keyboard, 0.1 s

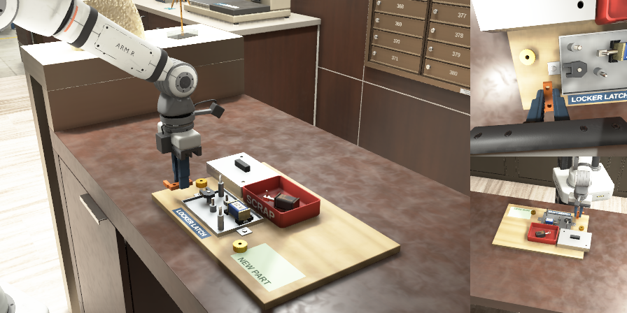R -123 504 1015, 0 100 0, 52 0 -86, 13. Camera 560, -1 40 91, 100 2 0

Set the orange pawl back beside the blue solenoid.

> d17 r14 s11 x13
